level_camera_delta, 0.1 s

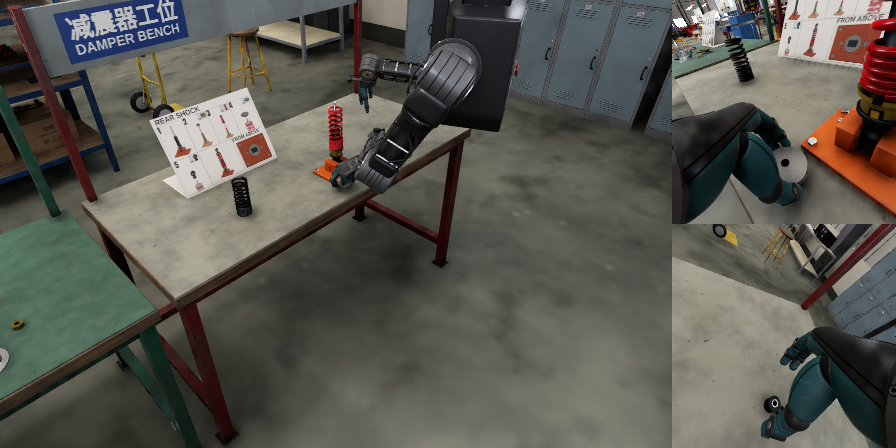R 104 775 1871, 9 100 0, -11 1 99, 77, tips 15 1 124, 24 92 125, 7 93 125, -10 40 66. L 8 903 1473, -15 92 36, 95 3 32, 49, tips 15 -14 125, 24 -77 126, 6 -78 125, -10 -40 58. Base. Camera 1748, -1 60 80, 100 3 0

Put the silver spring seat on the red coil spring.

R499500500500500500501t500500500i500500500m500500500r500500499 L498458502500505500486t501488499i499506499m500506499r500499499 B500500500
